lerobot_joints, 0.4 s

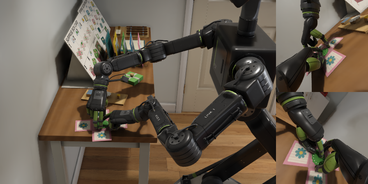R joints 66 11 -67 57 88 -62 -47, 570 25 817, 1 3 -100, 16 99 3, 58, tips 15 10 125, 23 83 126, 6 83 125, -10 41 64, -22 40 57. L joints 58 34 -90 109 1 -65 83, 516 53 793, 35 -7 -93, -91 19 -36, 0, tips 33 -78 95, 29 -110 121, 5 -40 64, -10 -38 58, -22 -37 55. Torso joints 376. Base. Camera 419 1108 1626, 0 -85 -52, -100 -1 2
{"right_j1.pos": 66.2, "right_j2.pos": 11.3, "right_j3.pos": -67.2, "right_j4.pos": 56.9, "right_j5.pos": 88.0, "right_j6.pos": -62.3, "right_j7.pos": -47.0, "right_grip.pos": 61, "right_thumb_x.pos": 15.1, "right_thumb_y.pos": 9.7, "right_thumb_z.pos": 124.6, "right_index_x.pos": 23.2, "right_index_y.pos": 83.1, "right_index_z.pos": 125.8, "right_middle_x.pos": 6.0, "right_middle_y.pos": 82.5, "right_middle_z.pos": 125.4, "right_ring_x.pos": -9.7, "right_ring_y.pos": 40.9, "right_ring_z.pos": 63.5, "right_little_x.pos": -21.5, "right_little_y.pos": 39.8, "right_little_z.pos": 57.5, "left_j1.pos": 57.9, "left_j2.pos": 33.9, "left_j3.pos": -89.8, "left_j4.pos": 108.9, "left_j5.pos": 0.6, "left_j6.pos": -65.0, "left_j7.pos": 83.4, "left_grip.pos": 0, "left_thumb_x.pos": 33.1, "left_thumb_y.pos": -77.7, "left_thumb_z.pos": 94.8, "left_index_x.pos": 28.9, "left_index_y.pos": -110.4, "left_index_z.pos": 121.3, "left_middle_x.pos": 5.4, "left_middle_y.pos": -40.4, "left_middle_z.pos": 63.8, "left_ring_x.pos": -9.7, "left_ring_y.pos": -37.6, "left_ring_z.pos": 58.5, "left_little_x.pos": -21.9, "left_little_y.pos": -37.4, "left_little_z.pos": 54.6, "t1.pos": 376.4, "forward.pos": 0.0, "left.pos": 0.0, "turn_left.pos": 0.0}

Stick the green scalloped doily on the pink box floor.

{"right_j1.pos": 66.1, "right_j2.pos": 11.2, "right_j3.pos": -67.2, "right_j4.pos": 56.5, "right_j5.pos": 88.1, "right_j6.pos": -62.4, "right_j7.pos": -47.4, "right_grip.pos": 57, "right_thumb_x.pos": 14.7, "right_thumb_y.pos": 11.6, "right_thumb_z.pos": 124.6, "right_index_x.pos": 23.1, "right_index_y.pos": 82.5, "right_index_z.pos": 125.8, "right_middle_x.pos": 6.0, "right_middle_y.pos": 81.6, "right_middle_z.pos": 125.4, "right_ring_x.pos": -9.7, "right_ring_y.pos": 40.5, "right_ring_z.pos": 64.3, "right_little_x.pos": -21.3, "right_little_y.pos": 39.9, "right_little_z.pos": 57.5, "left_j1.pos": 57.1, "left_j2.pos": 33.6, "left_j3.pos": -89.9, "left_j4.pos": 107.9, "left_j5.pos": -0.4, "left_j6.pos": -64.3, "left_j7.pos": 83.8, "left_grip.pos": 0, "left_thumb_x.pos": 33.0, "left_thumb_y.pos": -77.9, "left_thumb_z.pos": 95.0, "left_index_x.pos": 28.8, "left_index_y.pos": -109.0, "left_index_z.pos": 121.1, "left_middle_x.pos": 5.4, "left_middle_y.pos": -40.4, "left_middle_z.pos": 64.3, "left_ring_x.pos": -9.8, "left_ring_y.pos": -37.6, "left_ring_z.pos": 58.4, "left_little_x.pos": -21.4, "left_little_y.pos": -37.7, "left_little_z.pos": 54.8, "t1.pos": 376.3, "forward.pos": -0.1, "left.pos": -0.1, "turn_left.pos": 0.0}
